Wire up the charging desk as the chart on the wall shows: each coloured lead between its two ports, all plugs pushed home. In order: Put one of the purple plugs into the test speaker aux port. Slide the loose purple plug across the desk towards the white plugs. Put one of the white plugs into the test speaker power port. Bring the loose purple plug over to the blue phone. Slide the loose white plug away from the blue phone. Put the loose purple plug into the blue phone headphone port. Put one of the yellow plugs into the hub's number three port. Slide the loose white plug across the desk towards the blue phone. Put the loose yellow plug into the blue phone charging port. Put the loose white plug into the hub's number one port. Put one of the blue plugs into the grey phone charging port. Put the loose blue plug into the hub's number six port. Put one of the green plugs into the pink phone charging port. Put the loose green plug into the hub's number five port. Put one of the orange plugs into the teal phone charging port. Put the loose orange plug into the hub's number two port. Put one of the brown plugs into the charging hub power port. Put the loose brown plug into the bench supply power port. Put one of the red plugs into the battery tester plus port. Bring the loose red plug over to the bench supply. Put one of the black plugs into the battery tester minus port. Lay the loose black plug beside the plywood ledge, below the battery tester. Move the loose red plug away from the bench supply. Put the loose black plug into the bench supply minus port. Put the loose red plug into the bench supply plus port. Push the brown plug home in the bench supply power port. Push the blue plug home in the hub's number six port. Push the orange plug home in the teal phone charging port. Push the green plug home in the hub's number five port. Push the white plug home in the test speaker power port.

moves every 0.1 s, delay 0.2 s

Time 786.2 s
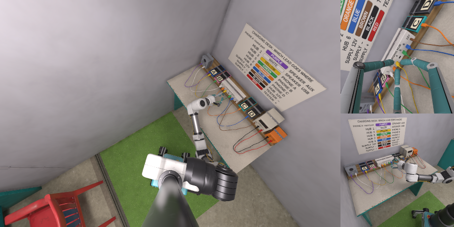C569 R592751386576544547462590477019t500484699i514508699m486508700e540748269

B545547500
B547549500
B549550499
B549550499
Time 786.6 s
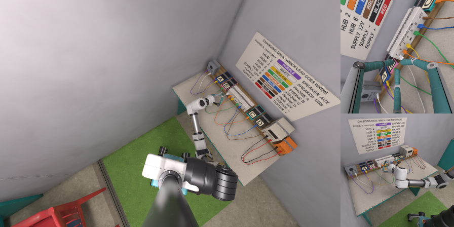C569 R593751385576544547463590477019t500484699i514508699m486508700e542748269

B547549499
B543546500
B539542500
B535536499
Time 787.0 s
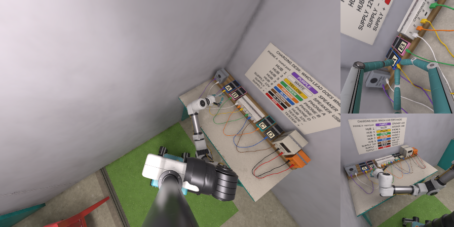C569 R595752384576544547463590477019t500484699i514508699m486508700e544749267

B529530499
B522523500
B514515500
B507507500
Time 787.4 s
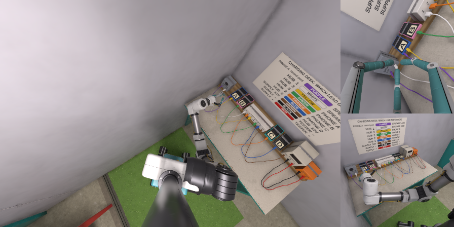C569 R596752384577544547463590476019t500484699i514508699m486508700e547749265

hold
hold
hold
hold
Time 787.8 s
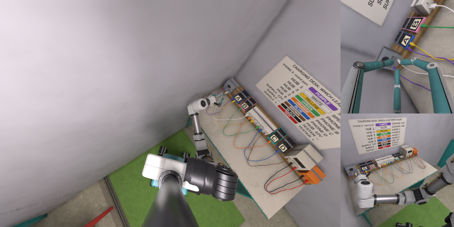C569 R596751384577544547463590477019t500484699i514508699m486508700e548749264

hold
hold
R501504504501500498500t500503500i498499500m502498500
R505509510503500496500t500504499i495497498m506497498
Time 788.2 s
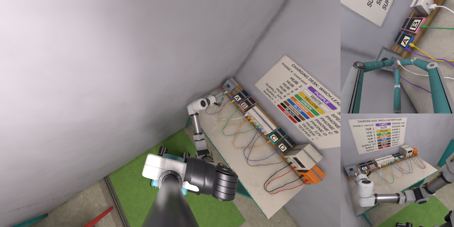C569 R595752384576544547462590477019t500484699i514508699m486508700e546749265

R511516517504500493500t500501500i499499500m502499500
R514520523505500491500t500502499i497498499m504498499
R518525528507499489500t500508498i490495497m510494497
R521528532508499488500t500501500i499500500m501499500
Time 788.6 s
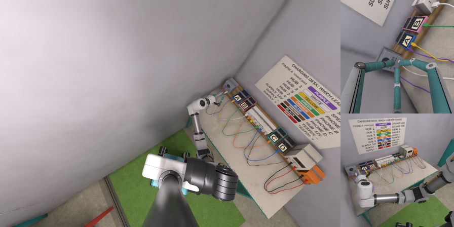C569 R598754388579539548467592479013t500486699i511506699m490506699e549748267

R522532531507499489500t500497502i504502502m495503502
R520532529506499491500m494504502
R515532521504499494500
R511530513
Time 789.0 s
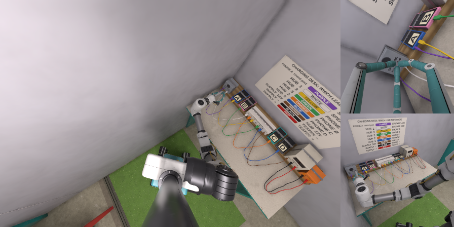C569 R605763399583524551479597487011t500487699i510506699m490506699e554744274

R507525506
R504519503
R501512501
hold
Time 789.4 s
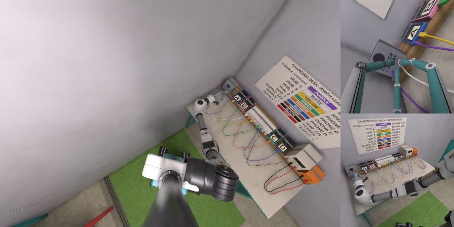C569 R609772404583519552484598490013t500487700i512506699m489506699e556742279

hold
hold
hold
R501502499t500506500i496498500m504498500
R502502499500499500500
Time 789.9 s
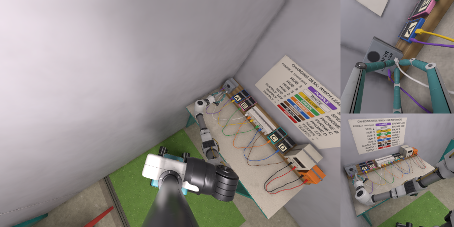C569 R609774404583520552483598490013t500487700i512506699m489506699e556742279

R503502499t500506500i495498500m504498500
Rt500506500i495498500m504498500
Rt500506500i496498500m504498500
Rt500506500i495497500m505497500
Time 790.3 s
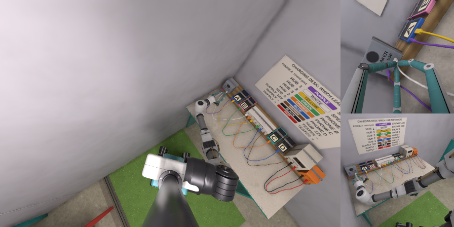C569 R610774404583520552483598489002t500493700i507504700m493504699e557742278

R500501500t500507499i494496499
Rm506496499
Rt500506498i496497498m504497498
Rt500512495i488492494m512492494
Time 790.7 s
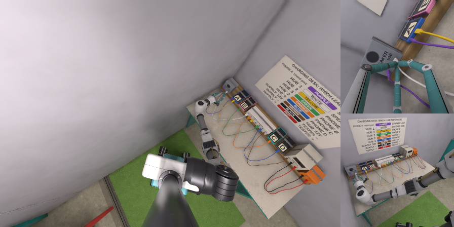C569 R610774404583520553483598489001t500495701i506504701m493505701e557742279

R501500501t500518492i480488490m519488490
R502499501t500522490i475485487m524484488
R503498502t500521491
R504497502
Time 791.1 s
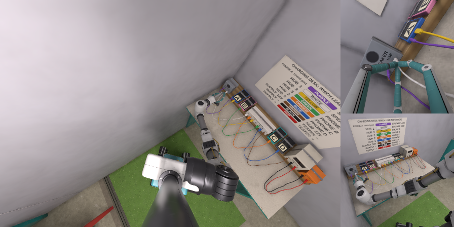C569 R610774404583520553483598489000t500497700i505504700m495505700e557742279

R504497502
hold
hold
R504499502
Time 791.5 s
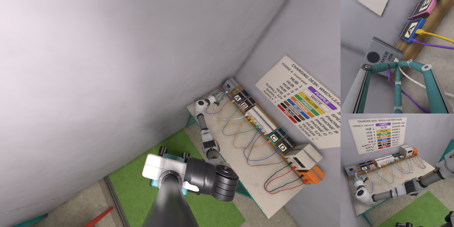C569 R611774404583520553483598489000t500498700i505503700m496505699e557742279

hold
hold
R505499503
R506499503
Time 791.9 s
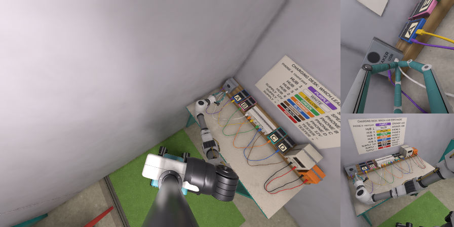C569 R611773404583520553483598489000t500498700i505503700m496505699e558742279

R507499504
R508499505
hold
hold
hold
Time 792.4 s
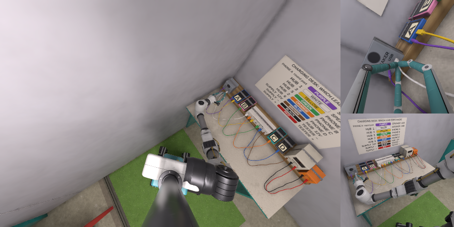C569 R611773405583520552483598489000t500498700i505504700m496506699e558741280

R503499501t500516493i479487490m519486491
R499499499t500504496i491494495m507493495
R499500498t500490499i505502499m494500499
R498499498t500485500i509505500m489503501
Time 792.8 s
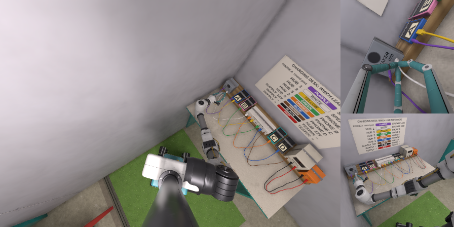C569 R611773405583520552483598489000t500498700i505504700m496506699e558742279

R496499497t500486501i510507501m488504502
R493499496500500500500t500493501m491504502
R487499494t500499500i502501500m495503500
R482497491499500502500t500501500
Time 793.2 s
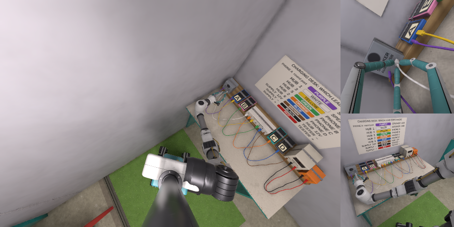C569 R610773404583520552483598489022t500482700i515509700m485508700e556742278

R480490489496500506500
R482482489493501512500m500501500
R487475492490501515500m502499500
R489472492490500516500t500497500i503502500m499501500
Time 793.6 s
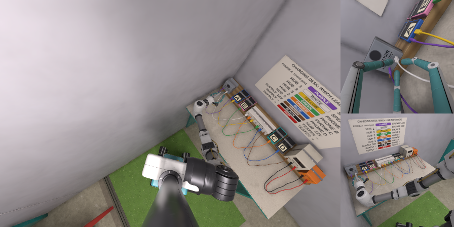C569 R605771401582525552479597487025t500482700i516509700m482510700e553744274

R487468484492500512500t500491500i507505500m494503500
R484465472t500486500i512507500m489506500
R481462462t500488500i510506500m490506500
R480459457
